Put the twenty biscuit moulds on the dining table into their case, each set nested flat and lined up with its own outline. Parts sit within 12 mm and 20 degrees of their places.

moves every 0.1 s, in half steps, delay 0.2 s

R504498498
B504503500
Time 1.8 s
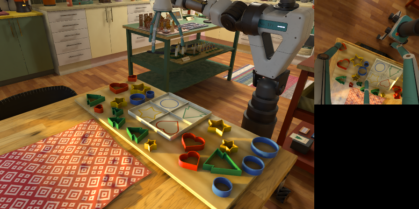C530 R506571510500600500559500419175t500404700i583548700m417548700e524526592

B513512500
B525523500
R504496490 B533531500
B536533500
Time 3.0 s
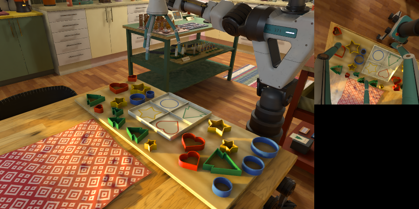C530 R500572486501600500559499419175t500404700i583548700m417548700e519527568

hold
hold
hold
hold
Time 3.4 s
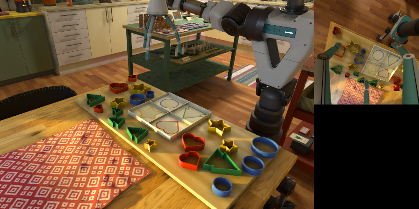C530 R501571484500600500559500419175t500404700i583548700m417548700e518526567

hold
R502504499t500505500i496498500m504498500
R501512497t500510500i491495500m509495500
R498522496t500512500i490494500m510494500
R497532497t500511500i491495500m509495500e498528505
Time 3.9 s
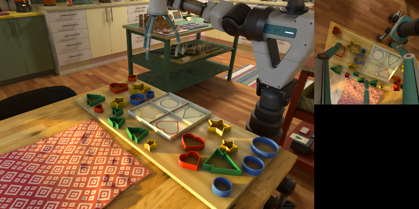C530 R500572484500600500559500419167t500410700i578545700m422545700e518527567

R494540496t500511500i491495500m509495500e498532505
R492546497t500511500i491495500m509495500
R492548497t500511500i491495500m509495500
R494550496t500511500i491494500m509494500
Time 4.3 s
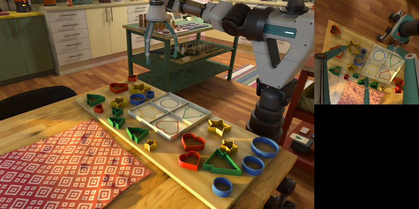C530 R499579484501600500559500419137t500426700i565538700m435538700e518530567

R494550496t500511500i490494500m510494500
R493550494t500511500i490494500m510494500
R493550494t500511500i490495500m510495500
R493550494t500511500i490495500m510494500
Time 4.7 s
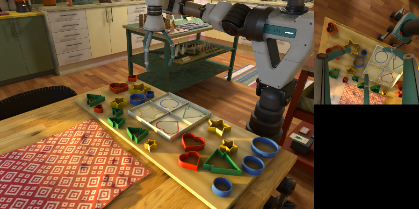C530 R497588483501600500559500419108t500440700i553530700m447530700e518533567

R492550497t500512500i490494500m510494500
R492550497t500512500i490494500m510494500
R491550495t500512500i490494500m510494500
R493550494t500505500i491495500m509495500
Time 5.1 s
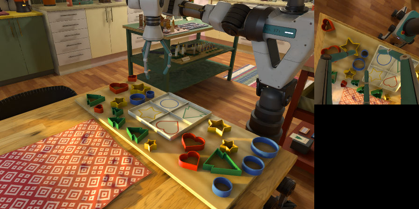C530 R495598482501600500559500419074t500458700i539522700m461522700e518535568

R493550494t500504500i495497500m505498500
R494548496t500503499i498499499m502499499
R494546496t500508498i493496498m507496498
R494540496t500502500i497498500m503498500
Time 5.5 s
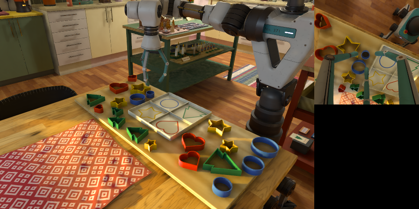C530 R494606482501600500559500419060t500464700i532519700m468519700e517536567

R495532498t500498501i500500501m500500501
R497520499
R499510498m498501500
hold
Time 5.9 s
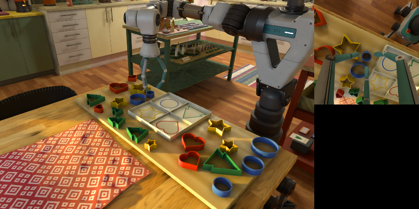C530 R493613481501600500559500419056t500465700i530517700m470517700e517537567

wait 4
R504496498
R506494498
hold
hold
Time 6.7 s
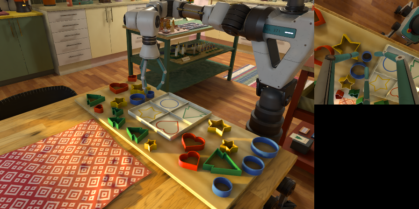C530 R493613481500600500559500419058t500464700i530517700m469518699e517537566

hold
R504520498t500503500i498499500m502499500
R504540498501500502500t500505500i495497500m504497500
R503544501t500505500
R503532501t500505500i495497500m504498500
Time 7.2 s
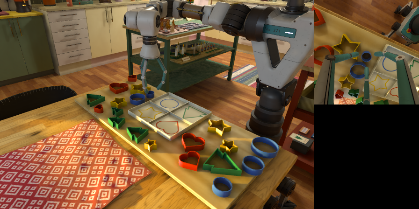C530 R493615481500600500559500419055t500466700i529517700m470517699e516537566

Rt500506500i495497500m504498500
R504506498t500505500i495497500m504498500
Rt500505500i495497500m504498500
Rt500505500i495497500m504498500
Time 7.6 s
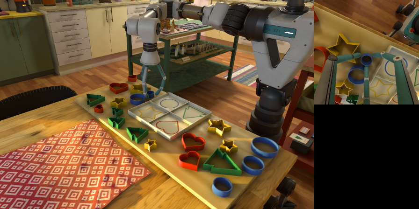C530 R493620481500600500559500419039t500475700i521512700m476514699e516538566

Rt500506500i495497500m504498500
R502494499t500503499i496497499m504498499
R502482499t500507497i491494496m509494497
R504468498i490494496m510494497
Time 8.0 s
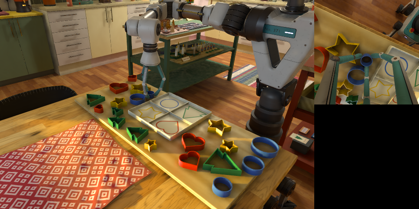C530 R493621481500600500559500419034t500478700i519511700m477514700e516538566

R512452493498496501500i491495497m509494497
R525444481498492501500
R549448458500484500500
R574458434500474500500
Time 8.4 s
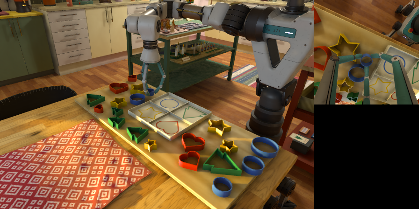C530 R494614480499600500561500421033t500478699i518511699m478513699e516537566

R590478419502468499500
R593496418502468499500
R574512434500474500500
R551520457499482498500
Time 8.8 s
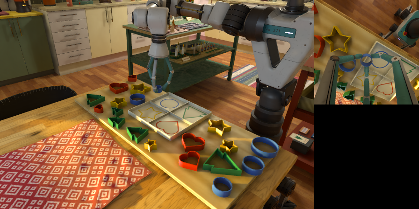C530 R506609470499600500571501430033t500478699i518511699m478513699e509530556

R528516478
R514508492
hold
hold
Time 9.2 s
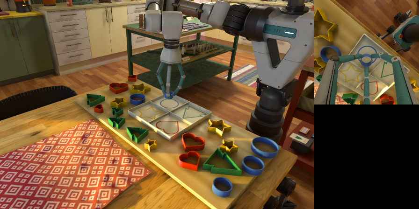C530 R514612462500600500578500437033t500478699i518511699m478513699e505528550

hold
R501518502498500501500
R502536504497500499500
R502540504
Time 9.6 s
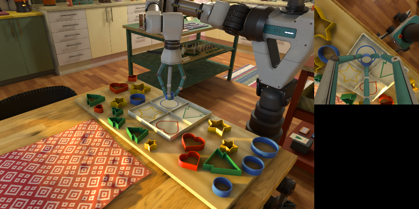C530 R514613462500600500578500438033t500478699i518511699m478513699e505529550

R503530501
hold
hold
hold
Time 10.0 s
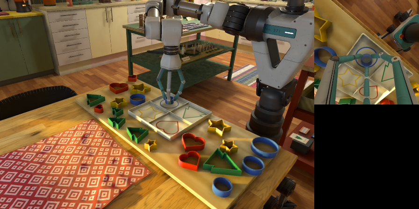C530 R514619463501600499578499438033t500478699i518511699m478513699e505531550

R502498499
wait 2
R502500499t500503500i496497499m505498499
Rt500501500i500500501m500500501
Rt500499500i501501500m499500500
Rt500498500i501501500m499501500
Ri502501499m498501499
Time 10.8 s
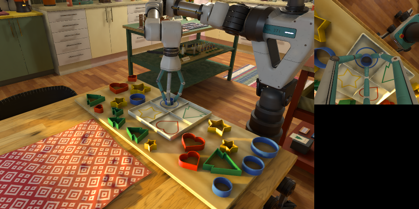C530 R514620463501600499578499438035t500477699i520512700m477513700e505531550

R504496498t500497500i502501500m498501500
R504478498t500494500i507504500m496502500
R504458498i506503500m498501500
R501444491
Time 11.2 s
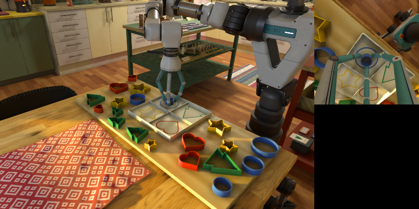C530 R514619463501600499578499438043t500472699i523514700m474515700e505531550

R497444477500498500500t500499500
R490458450500496500500e478468453
R482474421501492502500
R475486393501490502500
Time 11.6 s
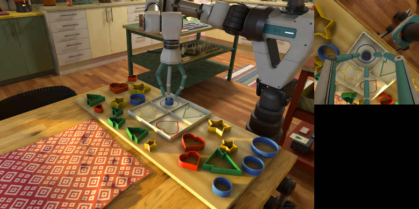C530 R513610458501600499579499439049t500469699i527516700m473515699e504528548

R471494373501488502500
R467496364500488500500
R466498361500488500500e466482362
R467498360498488501500e476486369
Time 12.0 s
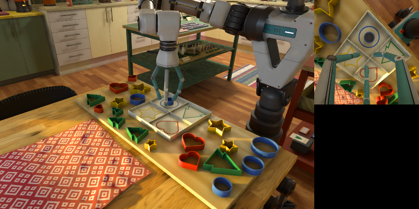C530 R508609436501600500583500444049t500469699i527516700m473515699e496522526

R467498360499488503500
R468496362499488503500
R467498364499488503500
R470502372498490501500
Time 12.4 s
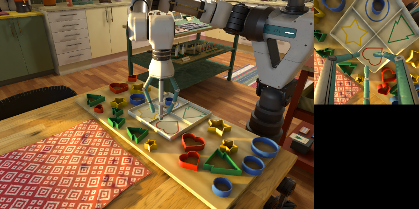C530 R502609415500600501586500450049t500469699i527516700m473515699e493519502

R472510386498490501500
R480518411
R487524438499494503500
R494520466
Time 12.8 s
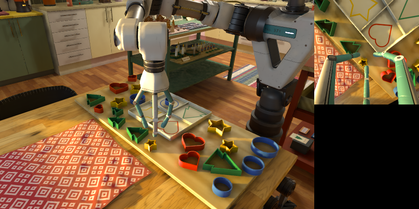C530 R497611395501600501589500455049t500469699i527516700m473515699e494522482

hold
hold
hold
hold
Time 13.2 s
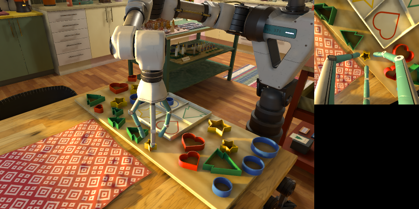C530 R496613390500600500590500456049t500469699i527516700m473515699e494524478

hold
R504498516500502500500
R506498530500504500500
R506498541
R505498539498504501500
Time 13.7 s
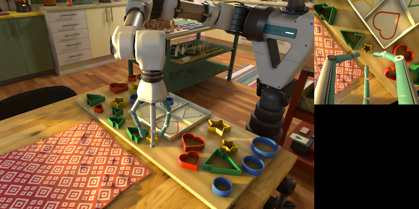C530 R497614392500600500590500456049t500469699i527516700m473515699e494524480

R506498526
R505498513500502500500
hold
hold
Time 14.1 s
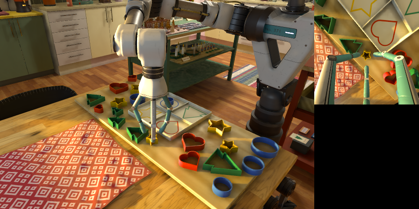C530 R497614398499600499589500454049t500469699i527516700m473515699e493523485

hold
R502514499t500505500i496497500m504497500
R502530499e499512492
R502536499t500505500i495497500m504498500
